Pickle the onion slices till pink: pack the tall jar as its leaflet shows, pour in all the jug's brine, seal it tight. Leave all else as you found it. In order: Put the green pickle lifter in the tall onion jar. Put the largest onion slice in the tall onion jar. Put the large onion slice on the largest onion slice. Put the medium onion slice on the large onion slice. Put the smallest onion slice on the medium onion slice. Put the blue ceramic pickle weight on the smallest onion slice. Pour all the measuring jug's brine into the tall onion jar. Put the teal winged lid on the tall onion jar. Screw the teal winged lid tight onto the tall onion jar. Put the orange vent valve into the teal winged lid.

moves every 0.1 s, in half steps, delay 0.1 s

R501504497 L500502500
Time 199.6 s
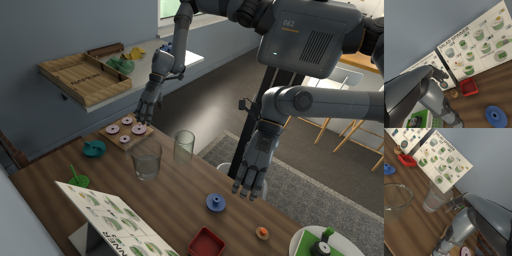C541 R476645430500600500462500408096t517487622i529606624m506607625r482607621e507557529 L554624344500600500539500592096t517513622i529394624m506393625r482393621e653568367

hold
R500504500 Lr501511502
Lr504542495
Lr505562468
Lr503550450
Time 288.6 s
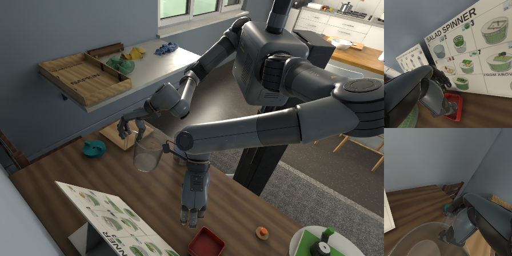C541 R459649398488597477403493523039t516517624i526571625m506573625r486564621e519624488 L517650328501600500497500600038t516481624i526426624m506426625r487460566e589557334

R486538504500518482500e484470481
R491544504499514485500e487476486
R494542501500508491500e488478494
R497536499500504496500e487480500
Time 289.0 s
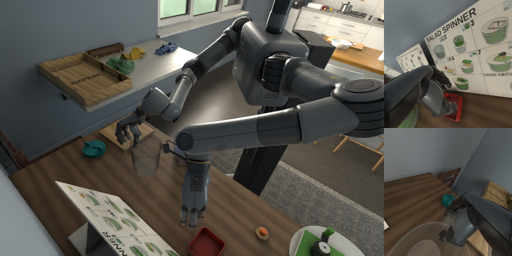C541 R456658399499598479407507536039t516517624i526571625m506573625r486564621e516619484 L517650327501600500497500600038t516481624i526426624m506426625r487460566e589557334

R498522501
hold
hold
R501500502
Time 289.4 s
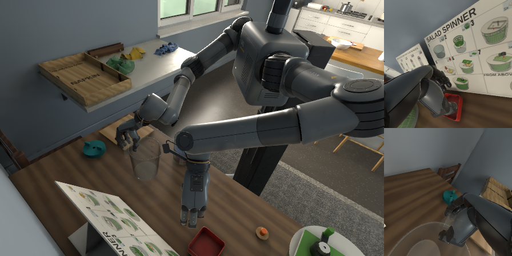C541 R456663399500598479408508538039t516517624i526571625m506573625r486564621e515617484 L517650328501600500497500600038t516481624i526426624m506426625r487460566e589557334

hold
hold
hold
hold
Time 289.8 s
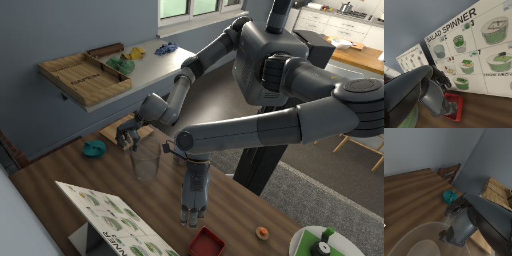C541 R456663399500598479408508538039t516517624i526571625m506573625r486564621e515617484 L517650328501600500497500600038t516481624i526426624m506426625r487460566e589557334

R500504500
R500508500e492490502
R500512500e490488502
R500512500e491488504
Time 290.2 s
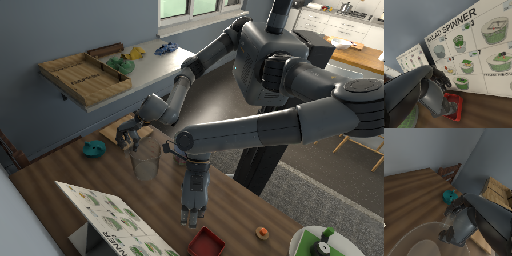C541 R456663399500598479408508538039t516517624i526571625m506573625r486564621e515617484 L517650328501600500497500600038t516481624i526426624m506426625r487460566e589557334

R500502500e496496502
hold
hold
hold
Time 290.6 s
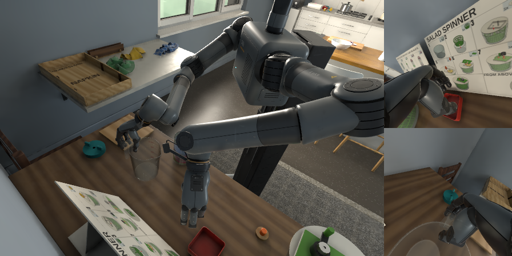C541 R456664399501598479408509538039t516517623i526571625m506573625r486564621e514616484 L517650328501600500497500600038t516481624i526426624m506426625r487460566e589557334

hold
hold
hold
R500504500
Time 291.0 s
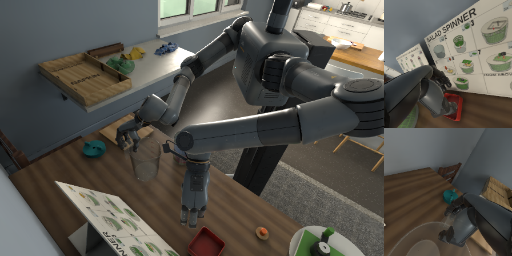C541 R456664399501598479408509538039t516517623i526571625m506573625r486564621e514616484 L517650328501600500497500600038t516481624i526426624m506426625r487460566e589557334

R500506500e492488502
R500506500e490488502
hold
hold
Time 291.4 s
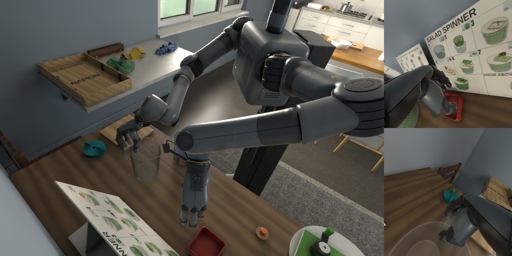C541 R456664399500598479408509538039t516517623i526571625m506573625r486564621e514615485 L517650328501600500497500600038t516481624i526426624m506426625r487460566e589557334

hold
Rt504530492i499483495m500487495 L495500504500502500500t500503500i500497500m500497500
Rt501511499i500494499m500495499e490486502 L491498509t500508500i501492500m500491500
Rt500499500i500501500m500501500r500501500 L485496511500504500500t500513500i501487500m500487500
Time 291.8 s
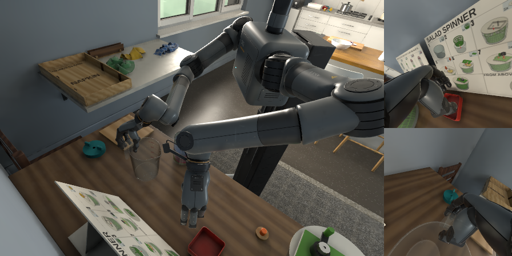C541 R456664399501598479408509538039t516517623i526571625m506573625r486564621e514616485 L517650328501600500497500600039t516481624i526425624m506425625r487460566e589557334

Rt500499500i500501500m500501500r500502500e488484503 L482496513500506500500t500516500i502484500m500484500
R499504498t500499500i500501500m500502500r500503500 L479494517500508500500t500518500i501485500m500483500
R499500498t500498500i500502500m500502500r500503500e488482503 L476494520500508500500t500517499i502484500m500483500
R500494500t500496500i501505500m500505500r499507500e485478505 L472492525500510500500t501513498i501487499m500486500
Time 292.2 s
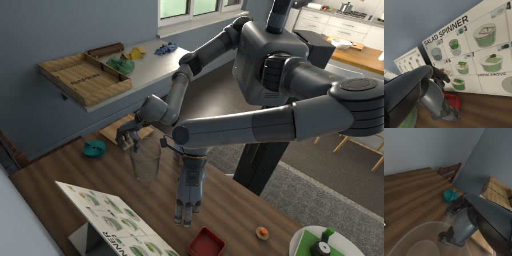C541 R456664399500598479408509538044t516514624i526574625m506575625r486566621e512613485 L513648331500600500501500600076t516500624i528407625m506407625r487460566e587557334

R498486501t500493499i501510499m500510499r499515500e484476508 L465492530500512500500
R498464501t500490500i501513500m500513500r499515501e484474508 L461492534500512500500
R501440502t501488500i501515500m500515500r498519500e481472511 L457492536500514500500
R508422507496496500500t501486500i501514500m500516499r498518500e477474526 L456492539500514500500
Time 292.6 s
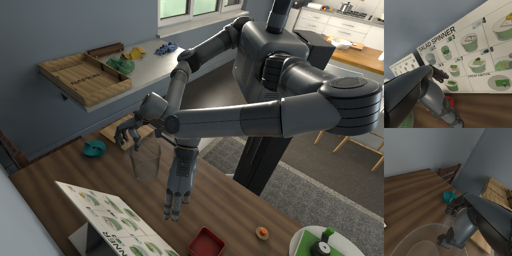C541 R456660399500598479408509538061t516507623i527584625m506585625r484580622e509610486 L506646337501600500510500600096t517512622i529394624m506393625r487460566e581557334

R516418515491492500500t500485499i501512500m500517500r498519499e475480545 L455490539500516500500
R526446527482486500500t500488498i501509499r499511499e481504571 L454490542500516500500
R538480537476480500500i501508499m500506500r499508499e494532594 L452490543501516502500
R543498544473476499500r500505500e510550599 L448490545501518502500
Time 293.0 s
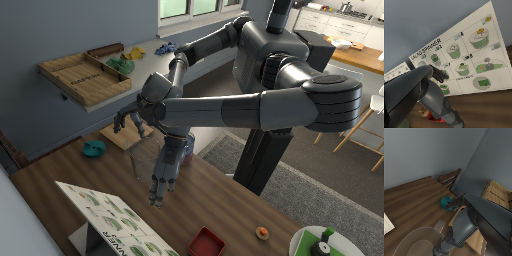C541 R460644402502596472406511532096t517489622i529601625m506606625r482602621e505608496 L496644345501600500521499598096t517512622i529394624m506393625r487460566e571557334

R546504545471476500500 L447492547500518500500
R546506540471476500500 L447496547500518500500
R546506540473476499500 L445496546501518502500
R544506541473478499500 L441498548501520502500
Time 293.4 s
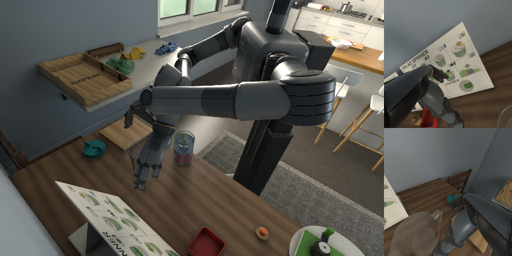C541 R469644410507588453402515512096t517487622i529605624m506607625r482607621e509619518 L485642355501600500534499594096t517512622i529394624m506393625r487460566e561556336

R544506541471478500500 L440500551500520500500
R543512539471476499500 L441502553500520500500
R540516538472476498500 L439502553501520502500
R540522537473478499500e550502576 L437502554501522502500e451494528
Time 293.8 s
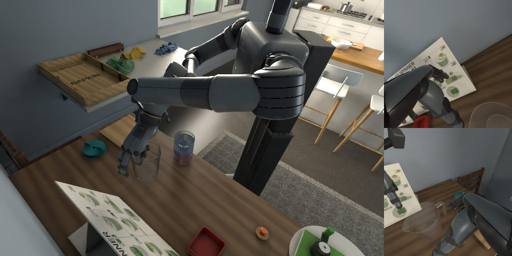C541 R479644419517577438401515492096t517487622i529605624m506607625r482607621e519625537 L472641366501600501547499588096t517512622i529394624m506393625r487460566e549557341

R540530534471478500500e551498571 L437502554498522501500
R538538533471476500500 L435502555499522503500
R536540534471476500500 L434504556501522502500
R535538532471478500500 L432508557501522502500
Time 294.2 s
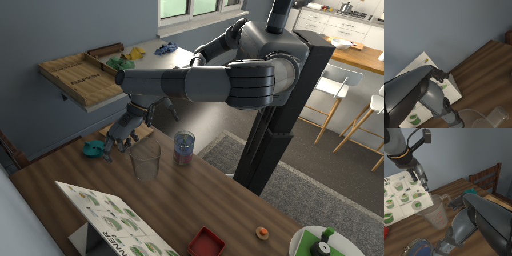C541 R488650426528563428405511472096t517487622i529605624m506607625r482607621e531627552 L458641377501600500561500579096t517512622i529394624m506393625r487460566e537558347

R536538529473478499500 L434514556500524500500
R534542524475480499500 L434524556500524500500
R529544515479482499500 L435536555501524502500
R523544502487488500500 L438548552501524502500
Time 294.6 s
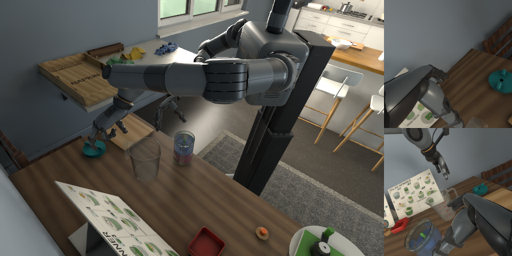C541 R496657432541548422411503455096t517487622i529605624m506607625r482607621e536622561 L443644390502600500574499567096t517512622i529394624m506393625r487460566e526562356

R517542494493494499500 L439554549501524502500
R512528492 L440558551501526502500
L440558551501526502500
L438560552502524504500
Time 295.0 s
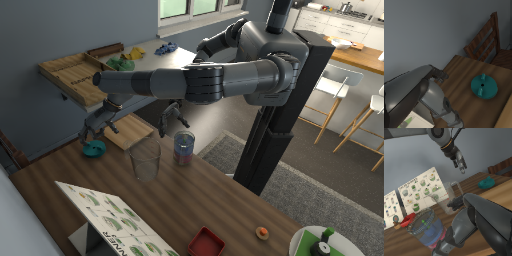C541 R500665432545542422413500450096t517487622i529605624m506607625r482607621e534621560 L430655401502600500585498552096t517512622i529394624m506393625r487460566e517571367

R500502500 L440562551502524504500
L448562545499522503500
L458560533499518503500
L471556523501512502500
